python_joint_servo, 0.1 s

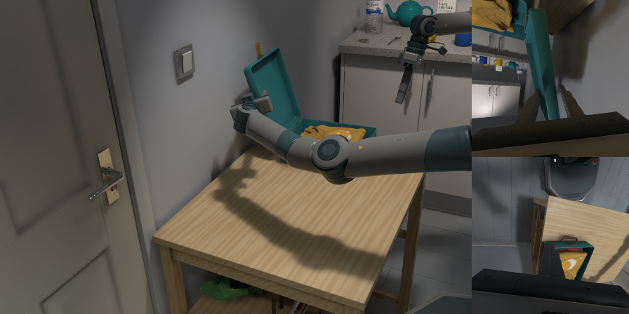R joints 85 113 -80 140 -77 74 -140, 309 -462 177, 23 25 -94, 21 93 30, 0. L joints 71 -7 -59 40 129 -45 -60, 779 -293 243, 10 -99 -10, 95 13 -29, 49. Torso joints 633. Base. Camera 401 1249 858, 26 -84 -47, -96 -25 -7
right.servo_j([1.490, 1.978, -1.396, 2.438, -1.351, 1.284, -2.445])
right.gripper.move(0.000)
left.servo_j([1.233, -0.118, -1.029, 0.701, 2.255, -0.790, -1.052])
left.gripper.move(0.049)
torso.move(0.633)
base.move(0.000, 0.000, 0.000)

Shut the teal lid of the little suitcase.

right.gripper.move(0.001)
left.servo_j([1.234, -0.124, -1.029, 0.693, 2.254, -0.790, -1.053])
left.gripper.move(0.046)
